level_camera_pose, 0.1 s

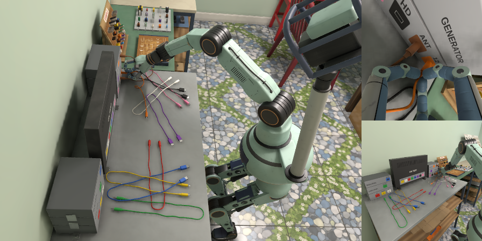R -183 1095 1342, -77 64 2, -30 -39 87, 7, tips 0 -12 132, 9 5 131, -10 7 132. Base. Camera 1123, 7 73 68, 100 -9 0
R454774585423564502470461587007t500500500i500500500m500500500 B500500500

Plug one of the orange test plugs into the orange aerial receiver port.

R455774585423564502470461587024t500490501i506504502m491503500
